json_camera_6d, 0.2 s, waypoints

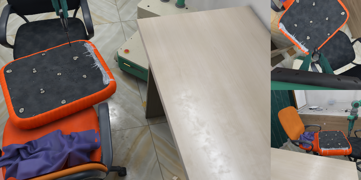R -364 -379 1330, -1 61 79, -90 -35 27, 36. Camera 1684, 1 -61 -79
{"arm": {"position": [-0.364, -0.379, 1.330], "rotation": [-0.444, 0.709, -0.548, -0.896, -0.355, 0.267], "gripper": 0.036}}

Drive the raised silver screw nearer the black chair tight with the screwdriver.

{"arm": {"position": [-0.364, -0.384, 1.324], "rotation": [-0.364, 0.738, -0.569, -0.931, -0.292, 0.218], "gripper": 0.026}}
